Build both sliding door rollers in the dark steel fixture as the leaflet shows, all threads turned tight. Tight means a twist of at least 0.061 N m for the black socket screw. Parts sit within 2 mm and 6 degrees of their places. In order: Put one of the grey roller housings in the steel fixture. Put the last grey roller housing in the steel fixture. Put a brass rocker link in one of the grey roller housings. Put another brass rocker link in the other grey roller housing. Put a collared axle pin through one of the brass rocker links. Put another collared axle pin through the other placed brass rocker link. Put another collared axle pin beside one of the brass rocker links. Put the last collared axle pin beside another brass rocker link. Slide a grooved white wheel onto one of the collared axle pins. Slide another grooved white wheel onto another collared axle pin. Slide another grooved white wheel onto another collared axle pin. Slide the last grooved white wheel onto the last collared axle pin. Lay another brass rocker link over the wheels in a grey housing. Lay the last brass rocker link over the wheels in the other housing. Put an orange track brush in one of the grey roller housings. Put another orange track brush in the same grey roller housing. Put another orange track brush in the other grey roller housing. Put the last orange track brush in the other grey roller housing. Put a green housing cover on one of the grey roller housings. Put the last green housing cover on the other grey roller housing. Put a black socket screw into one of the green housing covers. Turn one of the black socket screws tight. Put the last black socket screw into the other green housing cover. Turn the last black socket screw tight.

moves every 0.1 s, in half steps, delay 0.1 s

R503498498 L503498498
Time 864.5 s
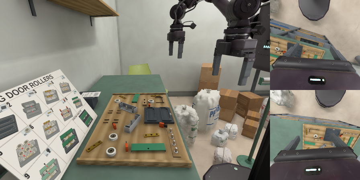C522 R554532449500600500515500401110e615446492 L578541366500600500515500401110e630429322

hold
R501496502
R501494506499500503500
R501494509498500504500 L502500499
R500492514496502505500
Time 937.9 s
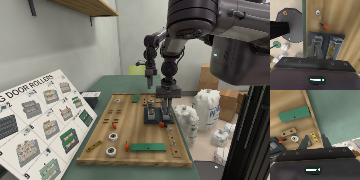C522 R522585473500600500532500595046e572488519 L535592398501600500400501506006e530492332

L503506498
hold
hold
hold
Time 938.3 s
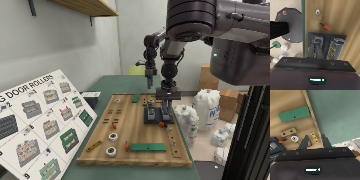C522 R522585473500600500532500595046e572488519 L535593398500600500400500506006e530493332

L501498497500500500510
L501498497500500500507
hold
hold
hold
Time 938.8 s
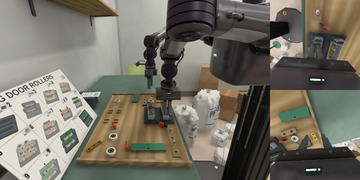C522 R522585473500600500532500595046e572488519 L535593398500600500400500506008e530493332

hold
hold
hold
hold
hold
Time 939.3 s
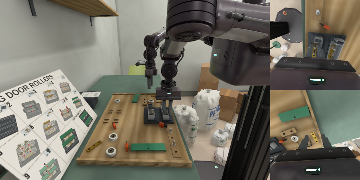C522 R522585473500600500532500595046e572488519 L535593398500600500400500506013e530493332

hold
L502482499
L503464493
L502460468
L498468440500500500505e519476436
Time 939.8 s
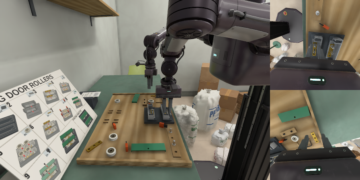C522 R522585473500600500532500595046e572488519 L535589398500600500400500506013e530491331

L496482413e529480414
L497494396e539490403
L498498391
L496500392
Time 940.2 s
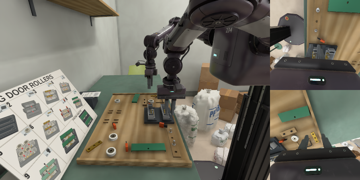C522 R522585472500600500532500595046e572488519 L534585380500600500400500506017e537487313

L496502399
L498506409
L499516437
L498526466
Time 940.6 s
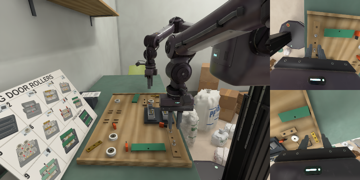C522 R522585472500600500532500595046e572488519 L533586358500600500400500506018e551490292

L499530487e500508496
L502526496
L502514499
hold
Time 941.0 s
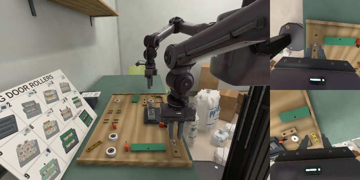C522 R522585472500600500532500595046e572488519 L533592353501600500400501506018e553493289

hold
hold
hold
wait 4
L501510502
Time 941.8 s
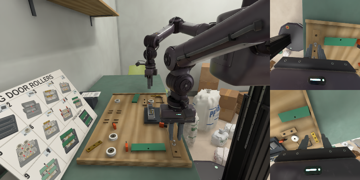C522 R522585472500600500532500595046e572488519 L533593353500600500400500506018e553493290

L499520503
L500524500
L502520499
L502512499
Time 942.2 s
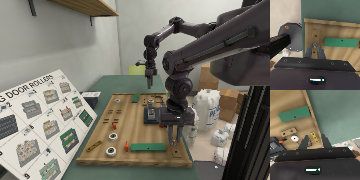C522 R522585472500600500532500595046e572488519 L533596354501600499400501506018e551495290

hold
hold
L503498501501500502482
hold
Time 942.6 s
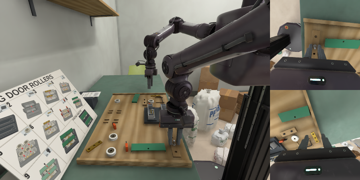C522 R522585472500600500532500595046e572488519 L533598354500600500400500506018e551495291

hold
hold
hold
hold
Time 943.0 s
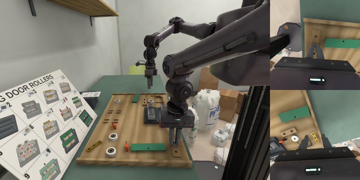C522 R522585472500600500532500595046e572488519 L533598354500600500400500506007e551495290

hold
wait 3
L502482499
L501460502
L498440513
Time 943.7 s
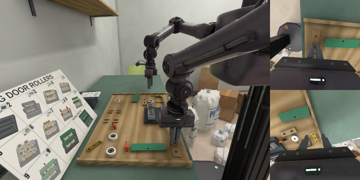C522 R522585472500600500532500595046e572488519 L533596354500600500400500506006e552495290

L496432528e489464523
L488452560499500498500e460466553
L481482587e437482581
L479498598e437490591
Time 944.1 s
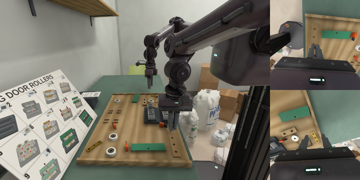C522 R522585472500600500532500595046e572488519 L531584361500600500400500506006e549488295

L477500596
L479498595
L479498595
L481498594
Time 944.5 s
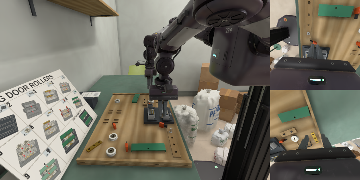C522 R522585473500600500532500595046e572488519 L525584383501600499400501506006e536487316

L480498593e478502589
L480502585e486500587
L483506572
L489512547
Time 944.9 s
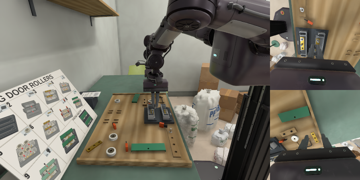C522 R522585473500600500532500595046e572488519 L520584404501600499400501506006e530488336

L496520524
L500524507
L501522502
L502512499
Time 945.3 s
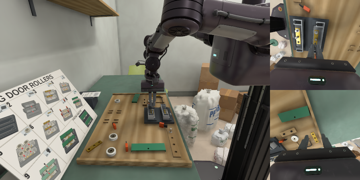C522 R522585473500600500532500595046e572488519 L519588411500600499400500506006e529491344

hold
hold
hold
hold
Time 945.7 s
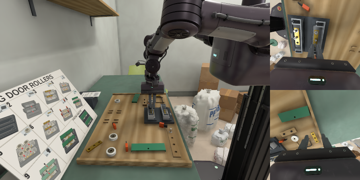C522 R522585473500600500532500595046e572488519 L519590411500600500400500506006e529492344

hold
hold
L501500497
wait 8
L503506498
L502514499
L501514497
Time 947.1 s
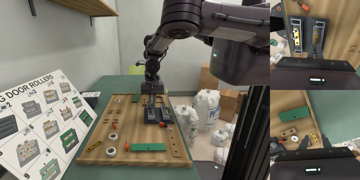C522 R522585473500600500532500595046e572488519 L518591411500600500400500506006e529492344

L501510497
L503506498
L503502498
hold
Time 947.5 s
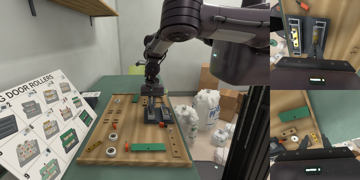C522 R522585473500600500532500595046e572488519 L518594411500600499400500506006e529494345

hold
hold
L502498499500500500510
L502498499500500500507
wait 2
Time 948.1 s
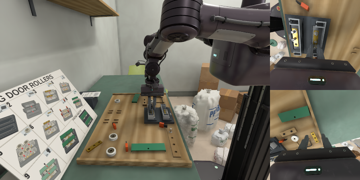C522 R522585473500600500532500595046e572488519 L518593411500600499400500506017e529494345

hold
hold
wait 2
L501482497
L503464493
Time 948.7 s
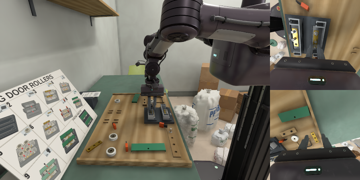C522 R522585473500600500532500595046e572488519 L518593411500600499400500506013e529494345

L514460473
L522466449500500500505
L530480423e510484425
L537494404e516488412
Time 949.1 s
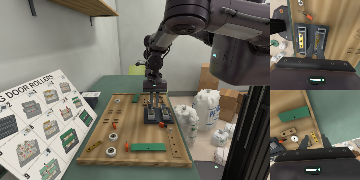C522 R522585473500600500532500595046e572488519 L521585404500600500400500506013e530490337

L541500399500500500500e523494408
L540500402e530496408
L537502409
L531506422
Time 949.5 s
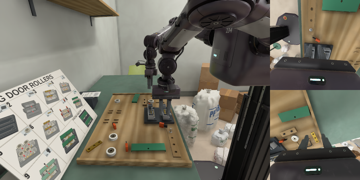C522 R522585472500600500532500595046e572488519 L530585382500600500400500506018e535487316

L523516446
L513526471
L506530487
L501526494
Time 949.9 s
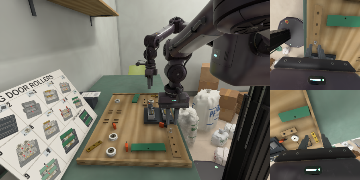C522 R522585472500600500532500595046e572488519 L534590371500600500400500506018e541490305

L502516496
hold
hold
hold
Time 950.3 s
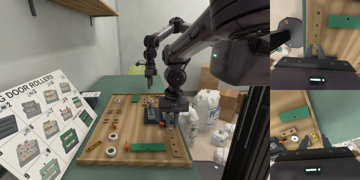C522 R522585472500600500532500595046e572488519 L534593371500600500400500506018e540492305

hold
hold
L501500502
hold
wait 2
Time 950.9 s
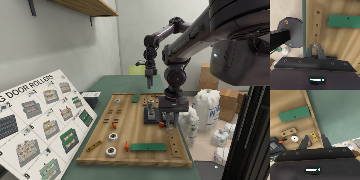C522 R522585472500600500532500595046e572488519 L534593371500600500400500506018e540492305

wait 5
L500508500
L500520500
L502524499
L500520500
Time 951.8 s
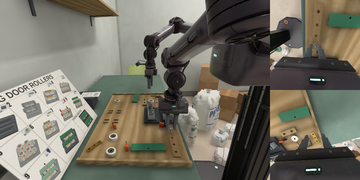C522 R522585472500600500532500595046e572488519 L534596372500600500400500506018e539494306

L502510499
L503502498
hold
L502500499500500500482
hold
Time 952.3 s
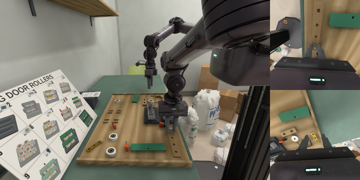C522 R522585472500600500532500595046e572488519 L534598372500600500400500506018e539495306

L502498499
hold
hold
hold
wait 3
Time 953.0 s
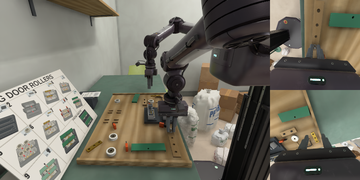C522 R522585472500600500532500595046e572488519 L534598372500600500400500506007e539495306

hold
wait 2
L502480499e503484501
L501460502e505474497
L504440514e503468505
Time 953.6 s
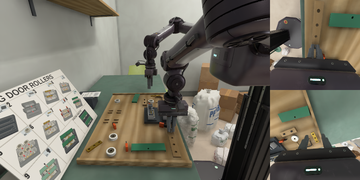C522 R522585472500600500532500595046e572488519 L534596372500600500400500506006e539494306

L506432532e497464521
L506454562e478476556
L507484590e463492584
L508498601e462502599
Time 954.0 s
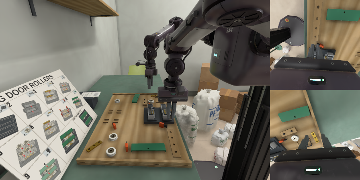C522 R522585472500600500532500595046e572488519 L534584379500600500400500506006e538487312

L508500601e470504596
L508500592e482498592
L509504579e492486582
L507512552e497492560
